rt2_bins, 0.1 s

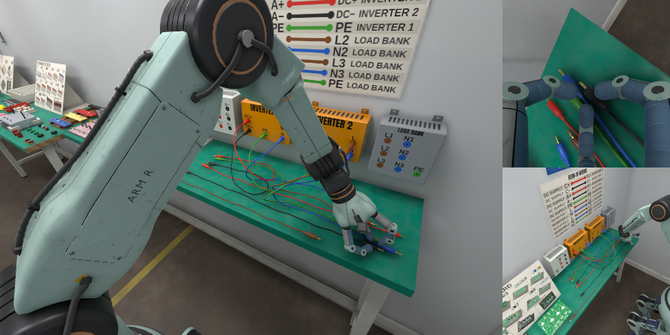R 442 -305 18, 0 -62 -79, -2 79 -62, 22, tips 0 -19 133, 16 9 133, -16 9 133. Camera -2 -275 519, 66 47 -58, 55 -84 -6

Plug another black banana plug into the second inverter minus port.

0 128 132 128 128 128 128 227 128 130 126 125 126 126 130 126 126
